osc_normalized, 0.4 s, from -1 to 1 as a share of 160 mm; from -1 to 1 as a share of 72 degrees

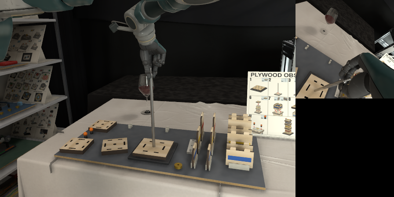R 470 -287 329, -2 1 -100, 100 -5 -2, 11, tips 13 33 124, 24 60 126, 6 58 124, -10 43 55, -22 42 51. Base. Camera -345 -565 498, 90 32 -29, 32 -95 -5

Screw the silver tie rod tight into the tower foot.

[-0.001, 0.004, 0.003, 0.002, -0.005, 0.451, 0.73, 0.000, 0.000, 0.000, 0.000, 0.000, 0.000, 0.000, 0.006, 0.006, 0.001, -0.009, 0.024, -0.002, -0.006, 0.019, 0.000, 0.000, 0.000]
